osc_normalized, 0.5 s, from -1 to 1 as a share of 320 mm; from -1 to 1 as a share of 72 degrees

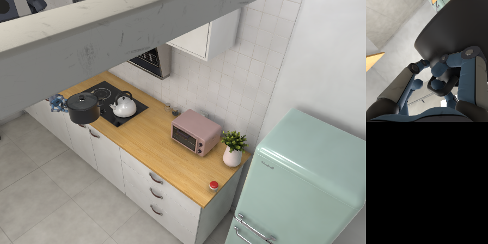R 46 -459 463, 9 -95 -28, 13 -27 95, 9, tips 0 -2 148, 22 0 108, 0 24 107, -23 0 108. Base. Camera -560 -1947 1680, 58 48 -66, 67 -74 6

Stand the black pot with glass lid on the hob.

[0.000, 0.001, -0.156, 0.000, 0.000, 0.000, 1.00, 0.000, 0.004, -0.003, 0.003, -0.001, 0.002, 0.001, -0.001, 0.004, 0.000, 0.000, 0.000, 0.000, 0.000, 0.000]
